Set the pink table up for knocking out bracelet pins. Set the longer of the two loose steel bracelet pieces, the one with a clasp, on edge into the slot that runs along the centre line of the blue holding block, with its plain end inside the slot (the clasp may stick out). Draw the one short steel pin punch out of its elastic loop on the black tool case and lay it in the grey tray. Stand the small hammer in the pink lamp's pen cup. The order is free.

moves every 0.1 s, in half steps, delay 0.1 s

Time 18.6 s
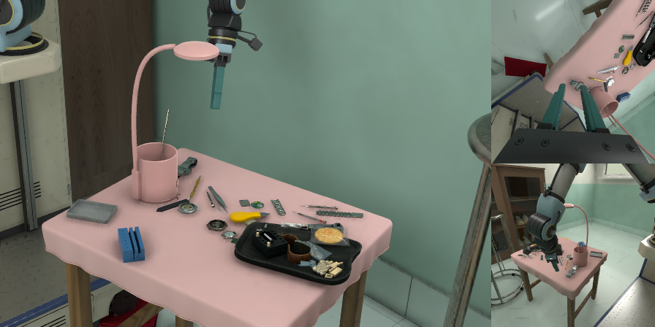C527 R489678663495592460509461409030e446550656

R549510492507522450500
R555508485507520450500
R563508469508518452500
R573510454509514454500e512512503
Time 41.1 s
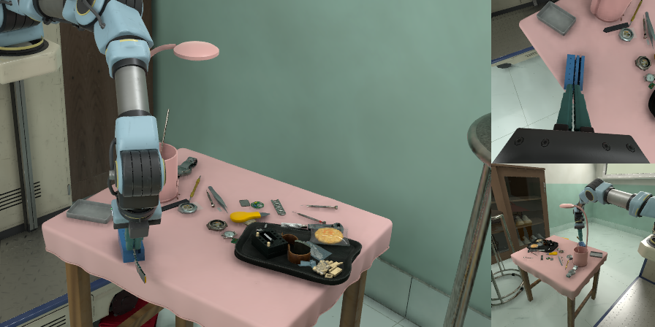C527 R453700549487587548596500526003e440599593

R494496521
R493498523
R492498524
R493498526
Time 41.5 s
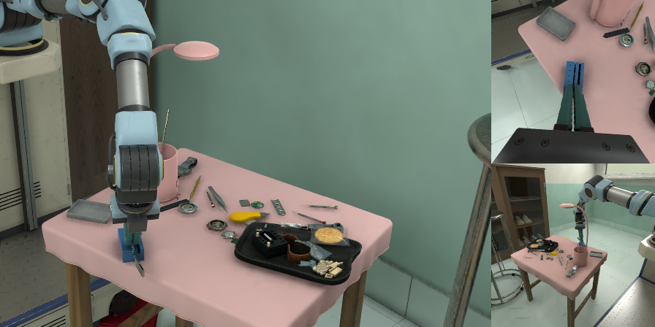C527 R452699554487587548596500526003e442594597

R494498525
R494498525
R492498524501500502500
R493498526
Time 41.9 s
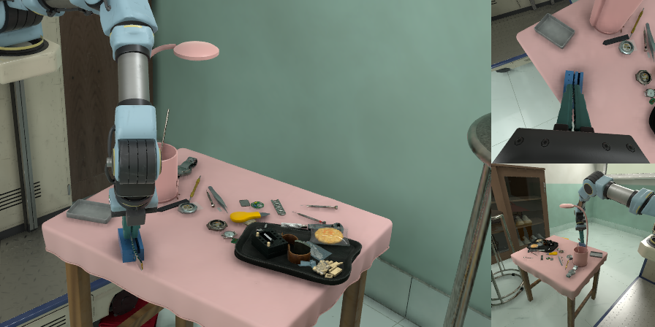C527 R450700559487587548596500526003e443590599

R494498525
R493498523
R494498519
R495498513
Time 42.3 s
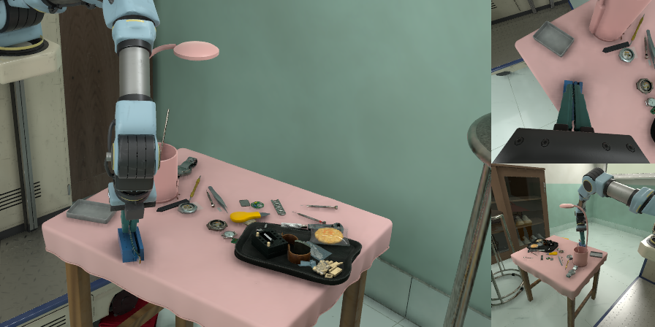C527 R449700564486586548596500526003e444588602

R497496508
hold
hold
hold
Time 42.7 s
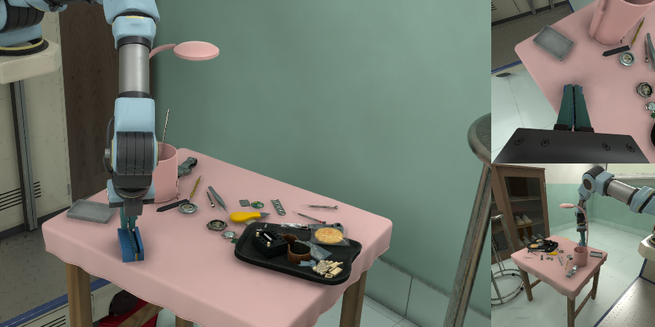C527 R448699566486586548596500526003e444586603

R500502500
R500506500499500498512
hold
R498500501500500500500
hold
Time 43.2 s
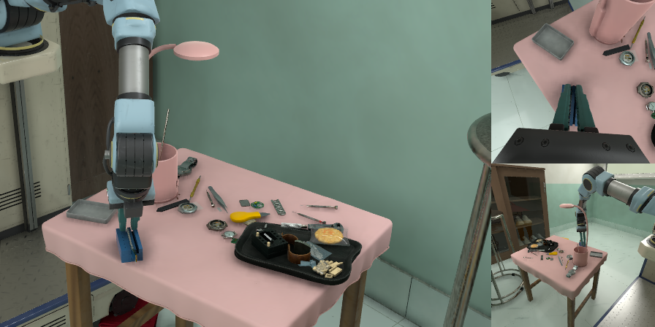C527 R449700566487587548596500526014e444587602

R498498501
R500486500
R500468500500500500505
R500446500e499468516
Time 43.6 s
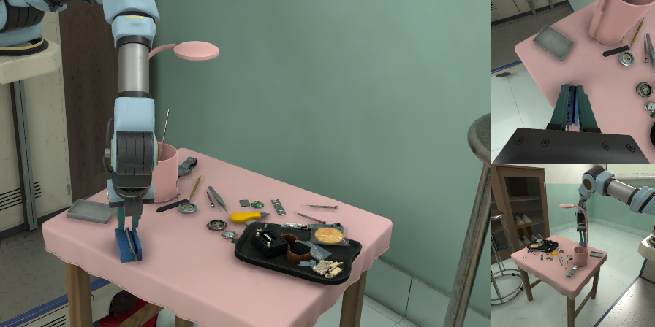C527 R449698566487586548596500526015e444586602

R498430501500500500506e496458520
R500422500e492454520
R498426501
R498454501
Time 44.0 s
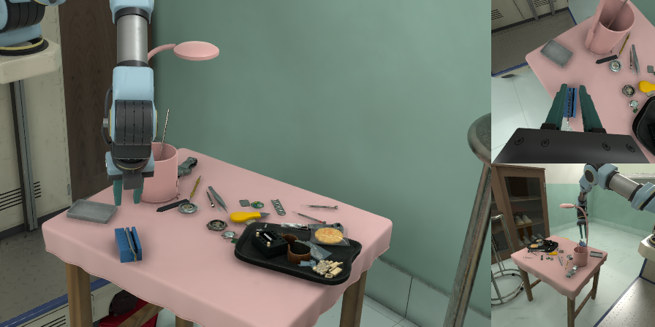C527 R449684566487587548596500526024e443577606

R500482500
hold
hold
hold
hold
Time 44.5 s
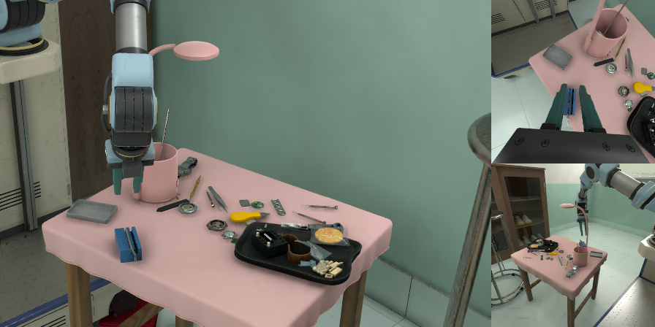C527 R449680566487586548596500526024e442574608

hold
R504502503
R512510507504500503500e499508494
R522518514504500505500e499514489
R531524518504500505500e500518487
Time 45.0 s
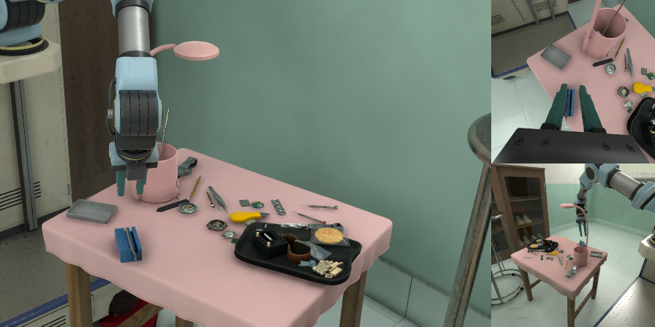C527 R450681567486586550596501526024e442575607

R540530523505502506500e498524483
R549534527505502506500e498528481
R560534531505504506500e497530479
R567532532503506505500e496530478
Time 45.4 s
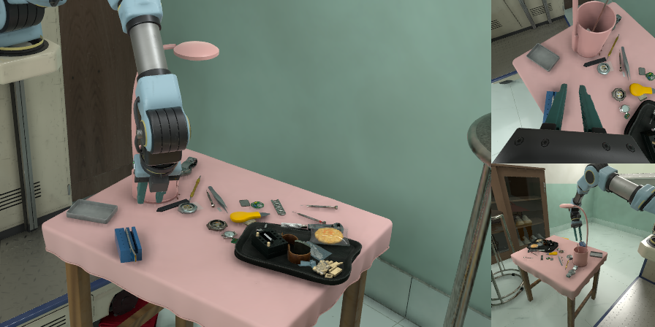C527 R460688572482583553597504525024e442580604

R573530536503506505500e494536474
R579524535504508503500e491540471
R585514532502512499500e490536474
R587506529501516497500e491534478
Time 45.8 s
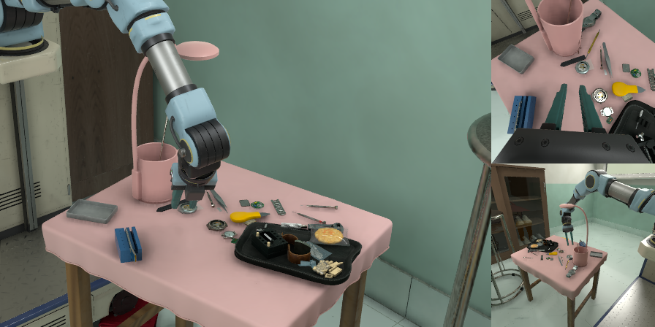C527 R479695580483581556598507519024e440590597

R587498524501520497500e486534476
R585490519501522497500e485536474
R580482510500524496500e483532475
R576474501501526493500e482528477
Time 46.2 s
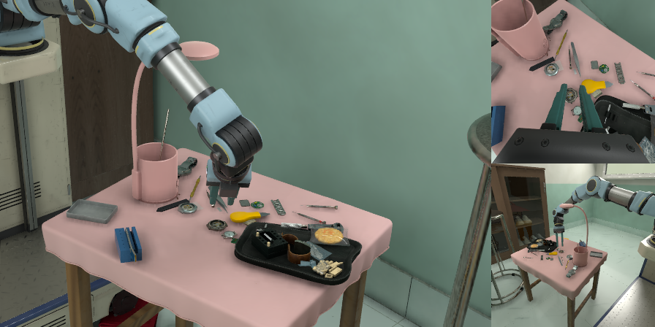C527 R496694584492581558600506506024e439596593

R566470495501526493500e483524479
R558468492502524495500e485524483
R549468487502524495500e485520483
R538472486505522496500e487518486
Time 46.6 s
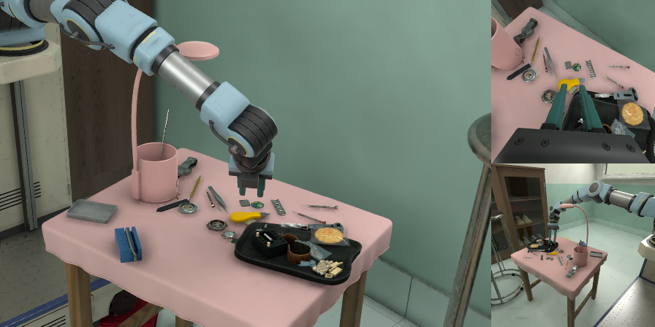C527 R510688583506580559599502487024e435602589

R528476484503518496500e493512490
R520482490503512496500e495508494
R511488495501508497500e495504494
hold
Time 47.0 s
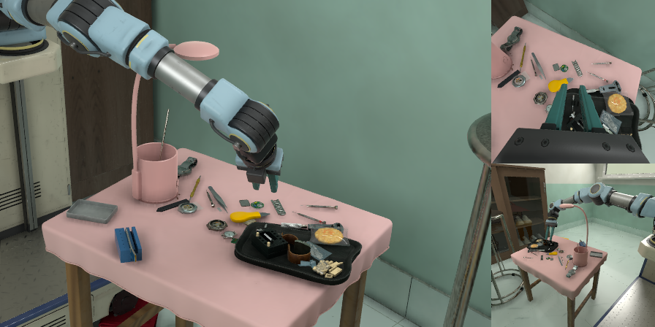C527 R516684580515579559597500475024e433605587

R500496500
hold
hold
R500522500500498500497
R502544499501498502493
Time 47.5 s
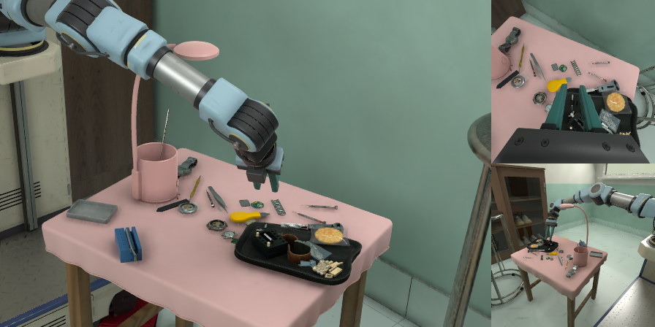C527 R516683579516579559597500474024e433605586

R502554499501498502500
R503552496500498500496
R503554496
R502550499500498500500
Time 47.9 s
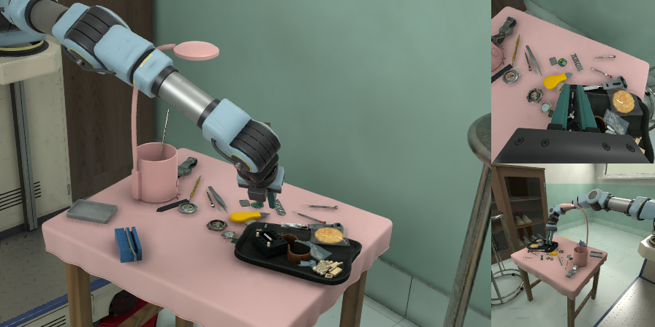C527 R516694579514579560597501476013e437615588

R500530500
R500510500
hold
hold
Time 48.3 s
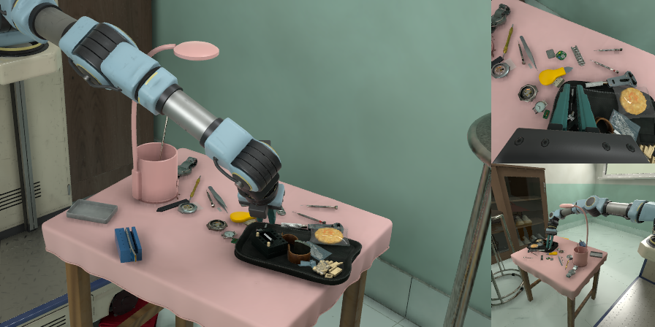C527 R516701579514579560597501477013e439622590

hold
R500500500494500501500
R498504501486500503500
R498506501
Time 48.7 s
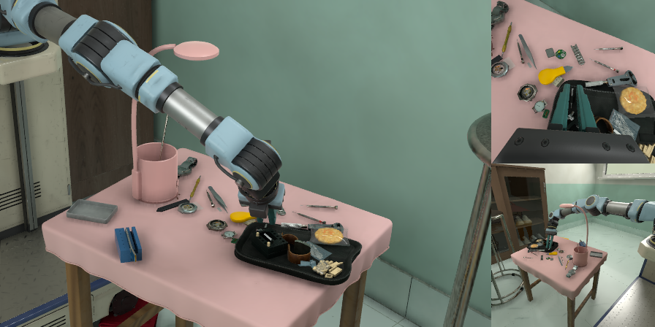C527 R517702579513581558597500477013e439620589

R498508501
R498510501
R498510501
R500498500
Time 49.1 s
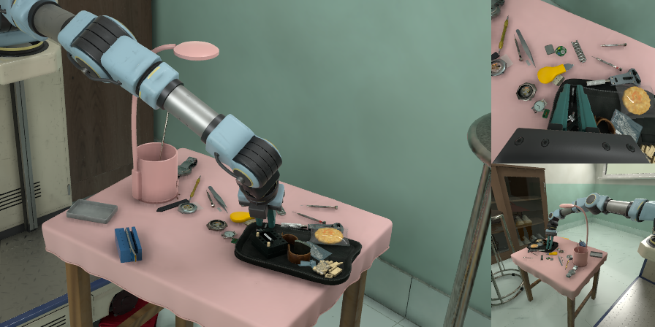C527 R516704579513582555597500477013e438618589

hold
hold
hold
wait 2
R498498501500500500487
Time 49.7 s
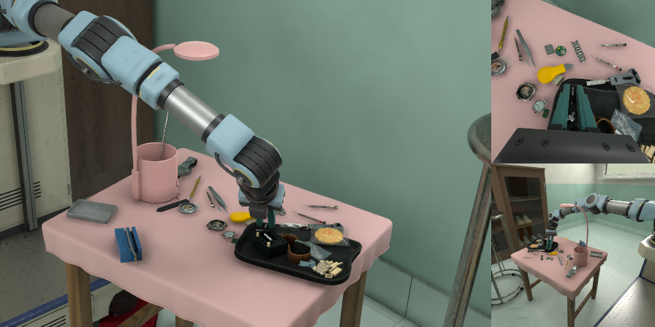C527 R516704579513582555597500477013e438618589

hold
hold
hold
hold
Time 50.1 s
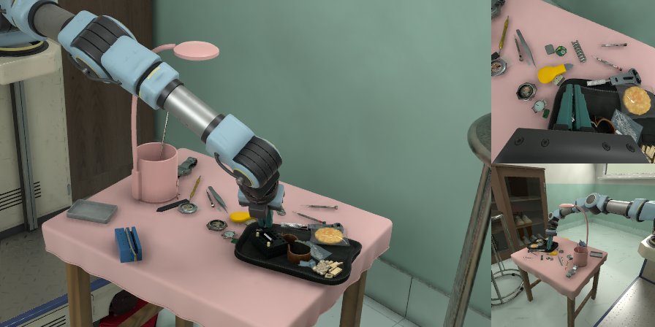C527 R516704579512582555597501477003e438618589

hold
R503496512
R507496523
R507494528
R504494527
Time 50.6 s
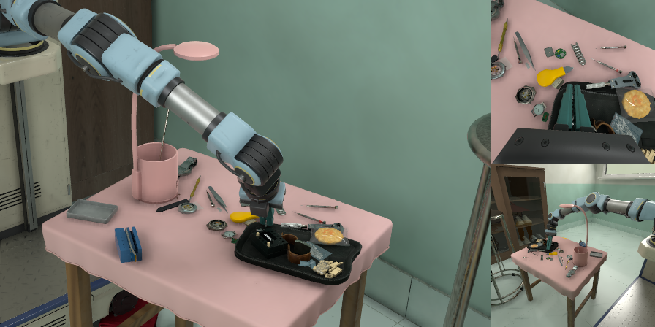C527 R517704581513583555597501477003e438616589

R504492527
R504490527
R502480519
R503472510
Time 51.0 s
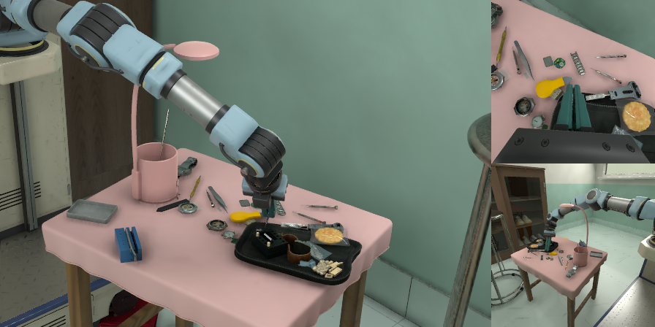C527 R518702587513582555597501477003e438612589

R502478504
hold
hold
R498498501
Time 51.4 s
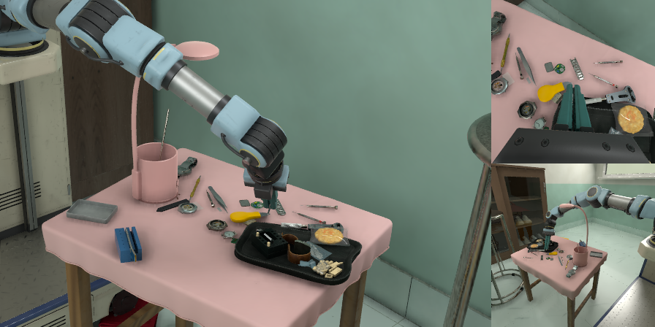C527 R519699588513582555597501477003e438608590

hold
hold
R482484500496494497500
R462470499494488496500
R432468497492482493500
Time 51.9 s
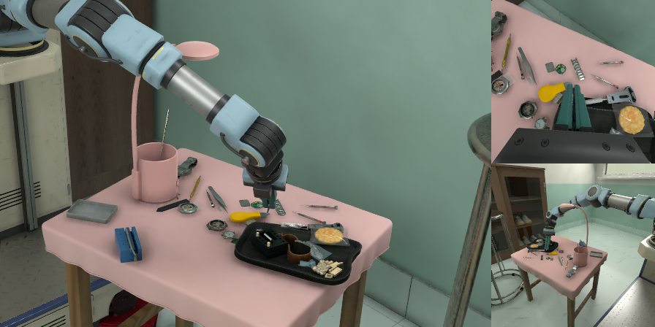C527 R516697588512583554598499480003e435602588

R411474499489478492500
R399480498488478490500e421424474
R397486499489480492500e423434479
R396492497491480495500e430446485
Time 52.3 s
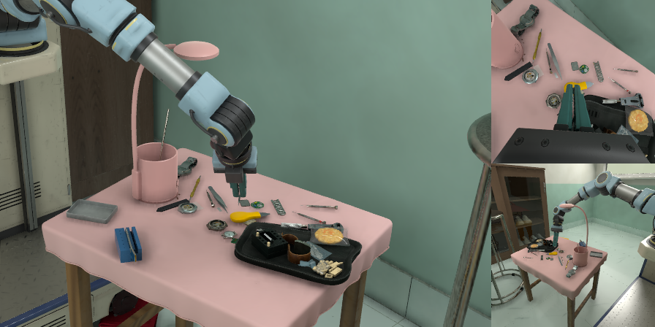C527 R500692588510586550599492494003e423589584

R397494499495478498500
R395500500500476504500e459464498
R393504499504474509500e485466510
R392502501505470515500e501470515
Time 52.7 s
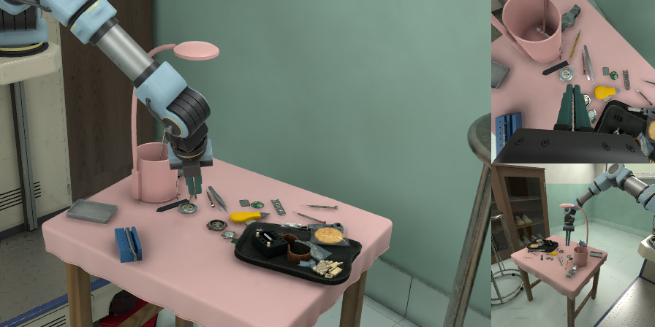C527 R477692588504588547599491510003e409579582

R392498501503468516500e497474512
R391496504501464515500e500468518
R391496508499464512500e500462522
R395500513501466506500e500462522
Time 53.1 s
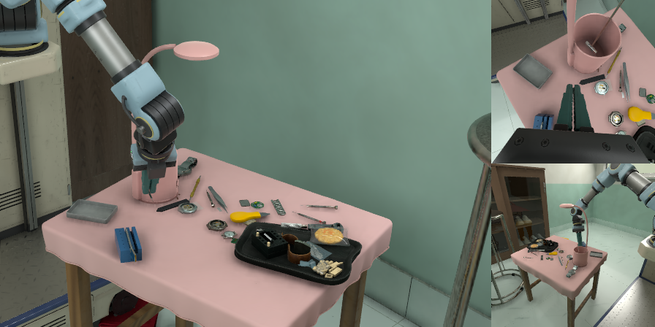C527 R453692588484586548595500533003e408572585

R400508518504468505500e497472517
R408518520506470504500e493490503
R421530520507474501500e497500499
R446536513506482499500e513510500
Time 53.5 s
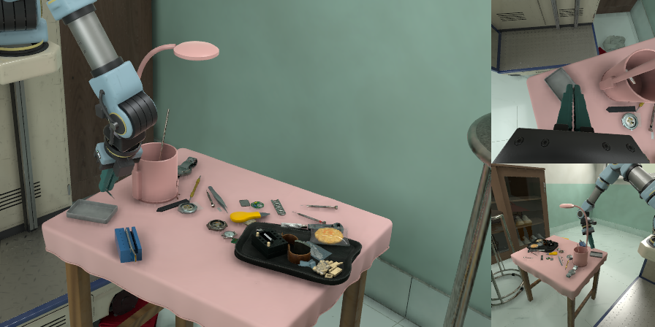C527 R432694592469584544584502555003e407566588

R474536506502488499500
R490522503
R496506502
R500498500500500500500
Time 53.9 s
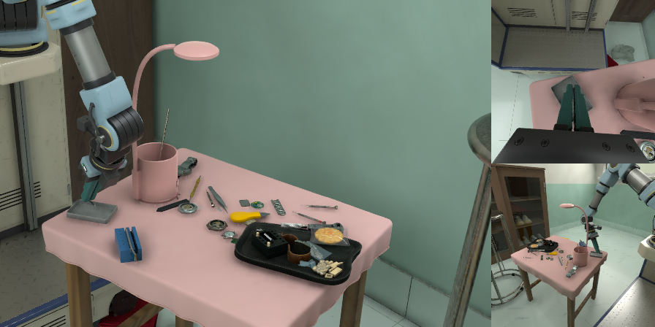C527 R424701594465583543578500563003e409569587

R500498500
R500500500
R499504498
R498508496
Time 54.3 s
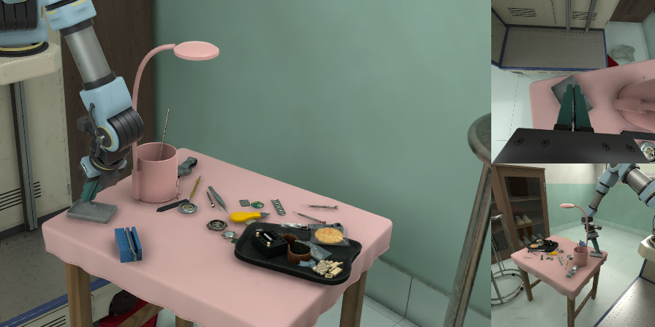C527 R424701594465583543578500563003e409569587

R496508497
R496510497
R498510496
R499510498
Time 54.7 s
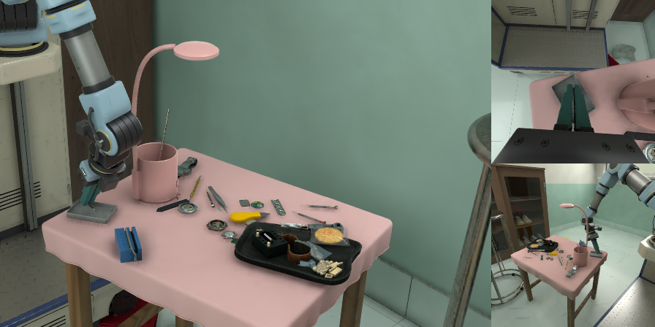C527 R423703593465583543578500563003e410571586

R500510500
R500510500
R500510500
R501510502
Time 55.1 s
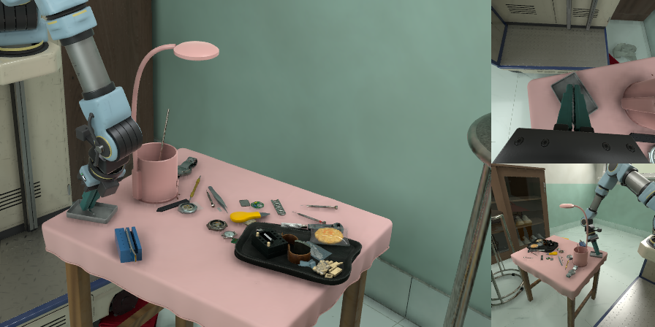C527 R423706593465583543578500563003e410573586

R501510502
R500498500
hold
hold
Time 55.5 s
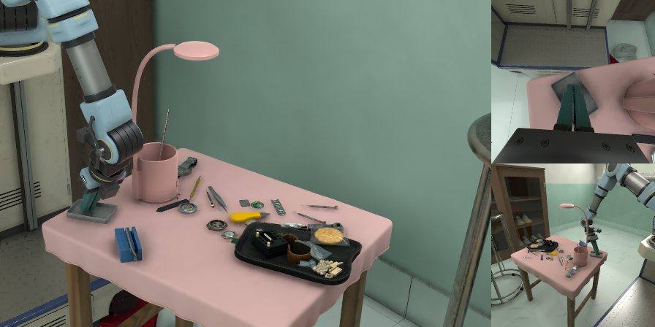C527 R423706592465583543578500563003e411573585

hold
hold
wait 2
R501496502500500500512
hold
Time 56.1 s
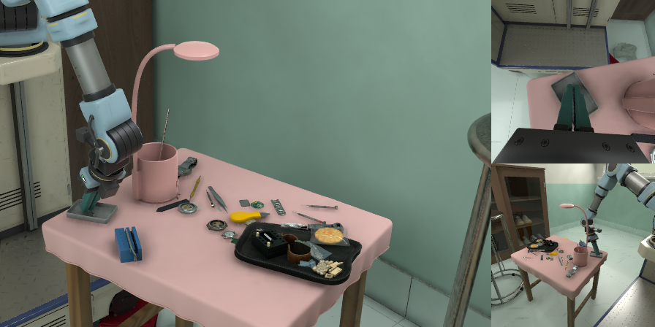C527 R423706593465583543578500563003e411573585

hold
hold
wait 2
R499476498
R501450497500500500511
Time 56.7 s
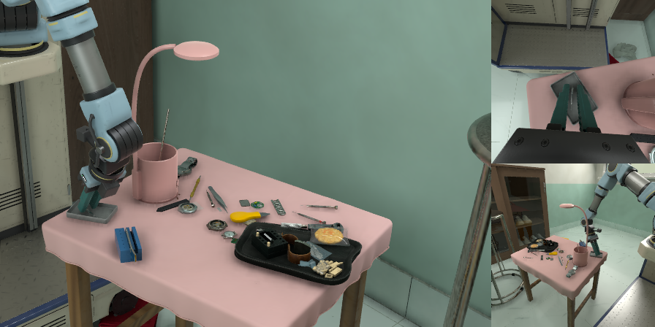C527 R424706593465583543578500563015e411573586

R511428486
R521418474500500500519
R527412465
R531414463501500502518e486470518
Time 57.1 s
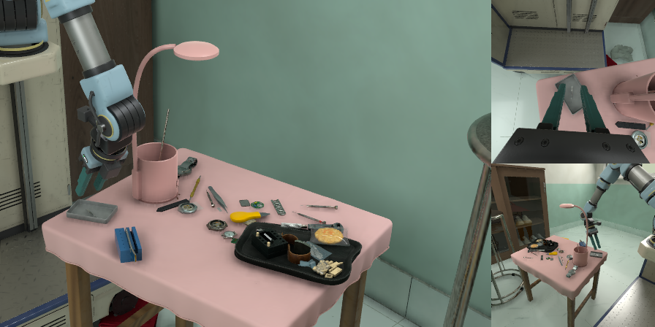C527 R426692590465583543578500563034e408564590

R534414459
R532418460500500500512
R528432466
R520450477
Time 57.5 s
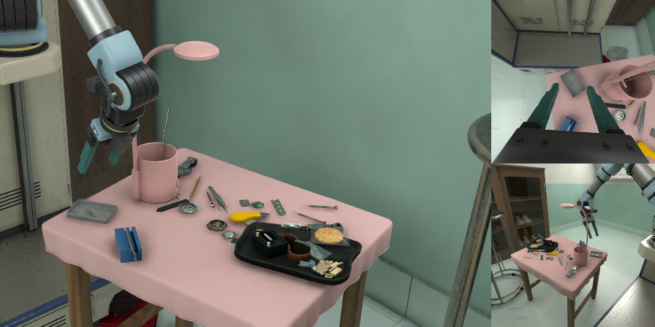C527 R433674581465583543578500563060e406557595

R510472488
R503490496
hold
hold
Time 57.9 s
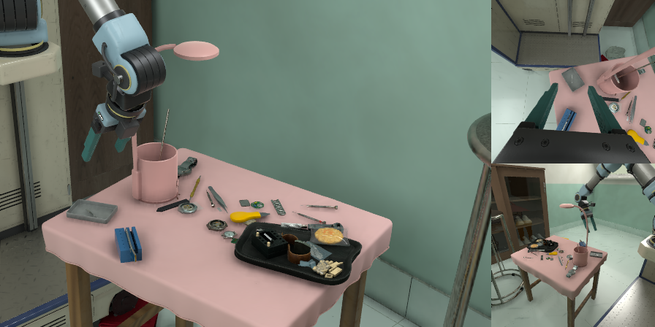C527 R436667578465583543578500562060e406556596

hold
R500500500
hold
R498500501
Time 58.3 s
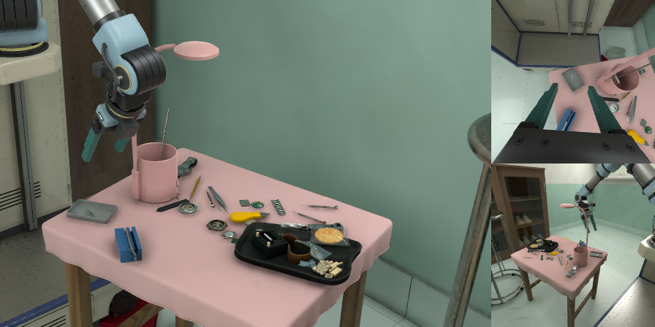C527 R436667578465583543578500562060e406556596

R498500501
hold
